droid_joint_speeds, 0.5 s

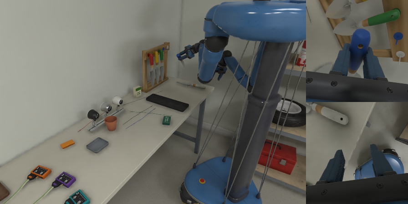R joints -2 -6 132 0 -107 -148, 435 -207 143, 34 1 -94, -47 -86 -17, 52. L joints -36 32 92 -51 -92 -73, 650 10 299, 72 43 -55, 67 -22 70, 29. Torso joints 697. Base. Camera -664 994 779, 76 -42 -49, -49 -87 -1

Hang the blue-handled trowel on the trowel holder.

[0.00, 0.00, 0.00, 0.00, 0.00, 0.00, 0.45, 0.08, 0.43, -0.77, -0.12, 0.48, -1.25, 1.00, 0.000, 0.000, 0.000, 0.000]
